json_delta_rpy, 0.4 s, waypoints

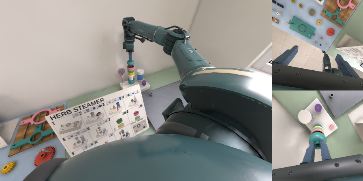R 573 -449 278, 1 0 -100, -76 65 -1, 17. L 438 367 447, 0 0 -100, 0 -100 0, 110. Base. Head -43 46. Camera 88 -55 590, 51 -48 -72, -68 -73 0

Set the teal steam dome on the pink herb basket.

{"right": {"position": {"x": 0.7, "y": 0.6, "z": -22.8}, "rotation": {"roll": 0.0, "pitch": 0.7, "yaw": 0.0}, "grip": 0.12}, "left": {"position": {"x": 0.0, "y": 0.1, "z": -0.3}}, "base": {"forward": 0.0, "left": 0.1, "turn_left": 0.0}}
